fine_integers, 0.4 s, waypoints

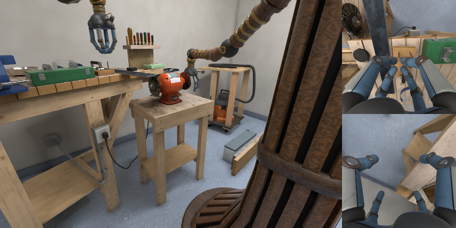R 821 -460 792, 2 2 -100, 26 96 3, 149, tips 0 -84 179, 84 0 179, 0 84 179, -84 0 179. L 823 233 1112, 0 0 -100, -82 58 0, 20, tips 0 20 179, 19 0 179, 0 -20 179, -19 0 179. Base. Camera -150 569 1123, 71 -59 -39, -64 -77 -1
82131,-45997,79226,4161,30955,365,14902,0,-8445,17871,8422,33,17874,-5,8418,17896,-8438,18,17904,82316,23282,111199,-14441,27898,-10,1970,0,1958,17881,1940,-26,17890,-4,-1972,17879,-1946,-28,17883,0,0,0

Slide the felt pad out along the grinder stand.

82095,-45723,78721,1507,31445,-28,14953,0,-8449,17866,8460,34,17871,-6,8454,17893,-8474,17,17902,82305,23293,111195,-14443,27899,-11,1975,0,1944,17875,1980,-48,17850,-3,-2004,17895,-1991,49,17844,-2,1,2
